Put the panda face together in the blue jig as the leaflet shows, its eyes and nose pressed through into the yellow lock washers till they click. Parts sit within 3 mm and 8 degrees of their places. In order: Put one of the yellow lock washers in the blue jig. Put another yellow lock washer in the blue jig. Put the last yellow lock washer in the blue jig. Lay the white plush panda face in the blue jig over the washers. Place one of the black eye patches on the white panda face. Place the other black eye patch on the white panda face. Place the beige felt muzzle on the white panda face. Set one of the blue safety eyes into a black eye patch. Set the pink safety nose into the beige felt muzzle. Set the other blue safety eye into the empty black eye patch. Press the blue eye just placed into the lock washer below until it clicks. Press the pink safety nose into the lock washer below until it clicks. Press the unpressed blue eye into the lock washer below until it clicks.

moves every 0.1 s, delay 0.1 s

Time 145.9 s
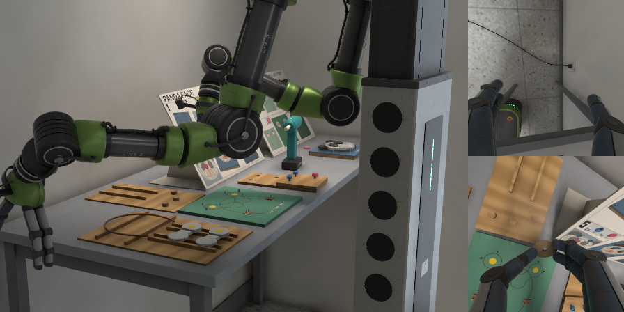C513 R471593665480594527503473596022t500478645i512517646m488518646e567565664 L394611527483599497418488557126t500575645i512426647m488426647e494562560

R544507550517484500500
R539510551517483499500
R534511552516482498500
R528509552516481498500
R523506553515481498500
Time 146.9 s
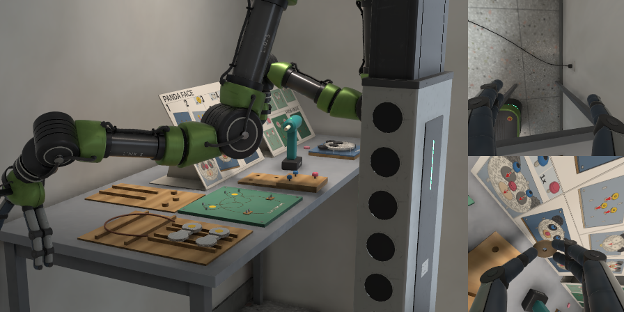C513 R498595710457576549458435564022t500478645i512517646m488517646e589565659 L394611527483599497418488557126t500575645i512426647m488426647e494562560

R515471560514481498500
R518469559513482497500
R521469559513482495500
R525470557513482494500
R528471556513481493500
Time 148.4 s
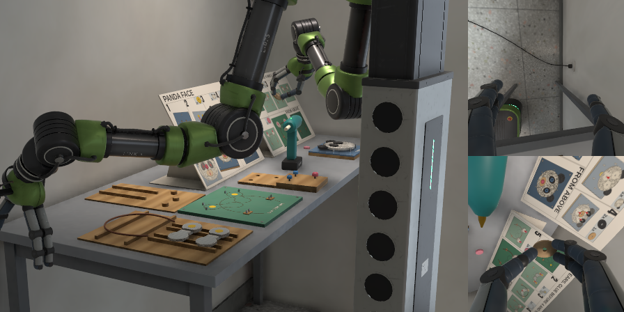C513 R534570775443575533418449473022t500478645i512517646m488517646e574564682 L394611528483599497418488557126t500575645i512426647m488426647e494562560

R541514522503483485500
R541517521502483484500
R541519519501483484500
R541520518500483484500
R542522517500483484500
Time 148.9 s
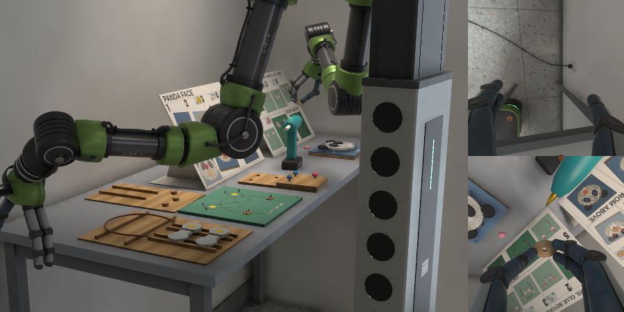C513 R551577785454586522419470450022t500478645i512517646m488517646e575563688 L394611528483599497418488557126t500575645i512426647m488426647e494562560

R543523516499483484500
R543526515499483484500
R543528513498483484500
R543529512498483484500
R543530511498483484500
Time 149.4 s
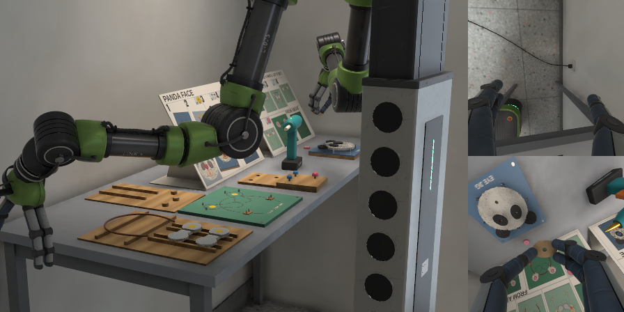C513 R570588792472595510430486430022t500478645i512517646m488517646e578561693 L394611528483599497418488557126t500575645i512426647m488426647e494562560

R543533510498484484500
R541535509498484485500
R535535507498486487500
R528533505498489490500
R519529502499492493500
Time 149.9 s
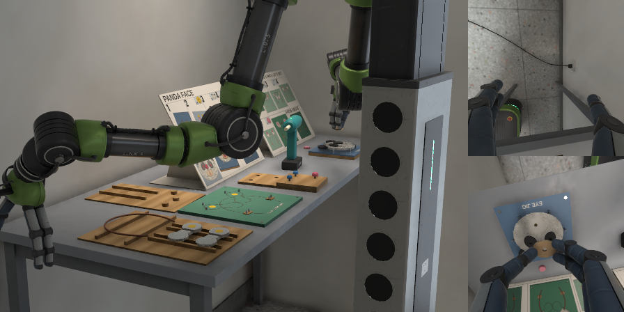C513 R588602796493600501448497415022t500478645i512517646m488517646e580560695 L394611528483599497418488557126t500575645i512426647m488426647e494562560

R513525501499495495500
R507516500t500503499i500498499m500497499
hold
hold
hold
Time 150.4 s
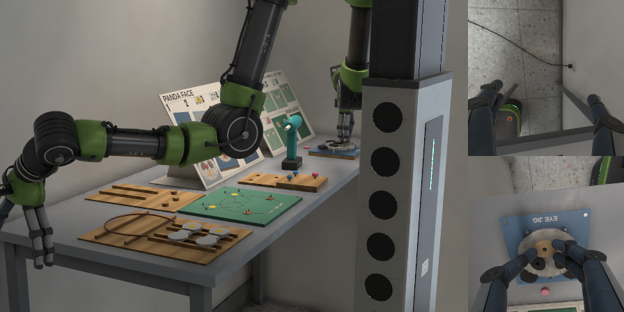C513 R594612797500600499454499411022t500478645i512517646m488517646e581560696 L394611528483599497418488557126t500575645i512426647m488426647e494562560

hold
hold
R500500499
hold
hold
R500499499
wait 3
R501500497498497499500
R501501496496494498500
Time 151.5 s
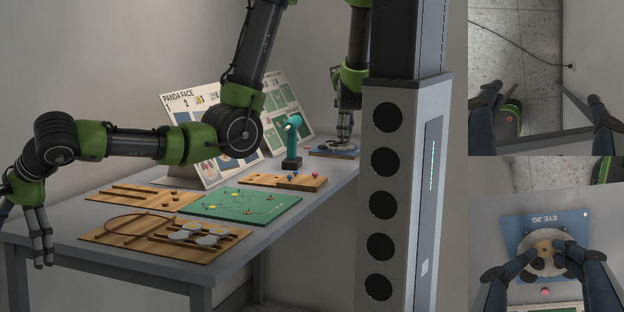C513 R594612797500600499454499411022t500478645i512517646m488517646e581560696 L394611528483599497418488557126t500575645i512426647m488426647e494562560

R501503496
R501504498498497499500
R501505498
R500504499
R500504499
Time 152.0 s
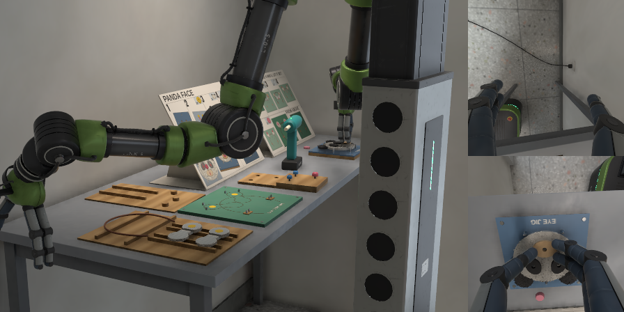C513 R594613796502600496459497409022t500478645i512517646m488517646e581560696 L394611528483599497418488557126t500575645i512426647m488426647e494562560

hold
hold
hold
Rt500502499m500498499
Rt500501499i500501500m500500499
Rt500498500i500504500m500504500
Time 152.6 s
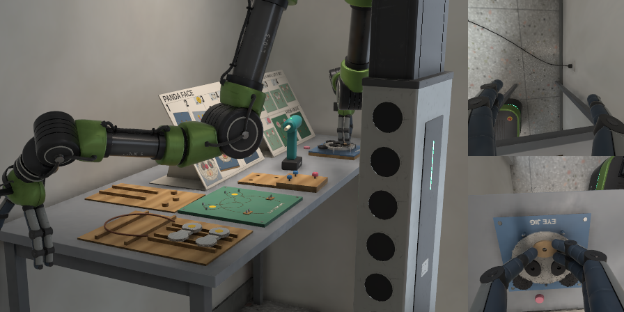C513 R594615796502600496459497409022t500478645i512517646m488517646e581560696 L394611528483599497418488557126t500575645i512426647m488426647e494562560

Rt500497501i500507501m500506501
Rt500496501m500506501
hold
Ri500502500m500502500
hold
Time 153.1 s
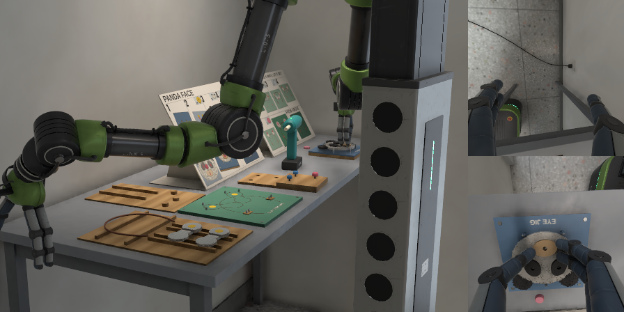C513 R594615796502600496459497409031t500475646i512523647m488523647e581560696 L394611528483599497418488557126t500575645i512426647m488426647e494562560

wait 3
R501498500
R501496500
R501493500
R501490499
R501487499
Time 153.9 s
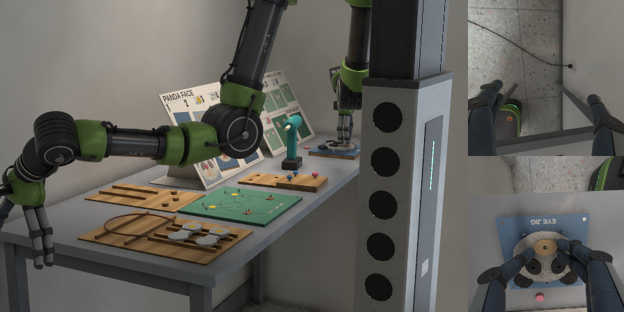C513 R594613796502600496459497409033t500474646i512524647m488524647e581560696 L394611528483599497418488557126t500575645i512426647m488426647e494562560

R501486499
R501487499
R500490500
R500493500
hold
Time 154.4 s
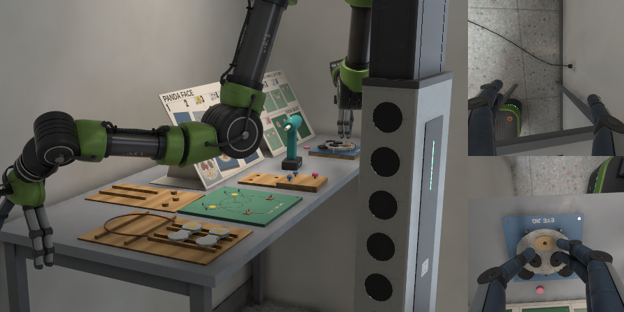C513 R594609796502600496459497409033t500474646i512524647m488524647e581560696 L394611528483599497418488557126t500575645i512426647m488426647e494562560

R501499499
hold
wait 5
R498495493t500502499i500498499m500498499
R495491484500501500500t500509497i500493498m500493498
R490490469500502501500t500502500i500498500m500498500
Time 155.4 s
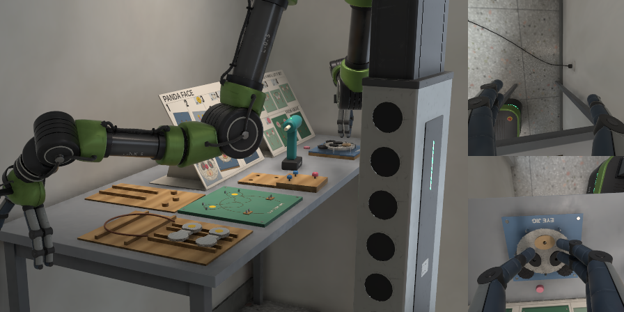C513 R594608795502600496459497409032t500475645i512524646m488524647e581560696 L394611528483599497418488557126t500575645i512426647m488426647e494562560

R485491457500504501500t500509498i500494499m500493499
R480491446500505501500t500499501i500500501m500500501
R477488440499506501500t500505499i500496499m500496499
R476485438498506500500t500496502i500502501m500502501
R475482438497506500500
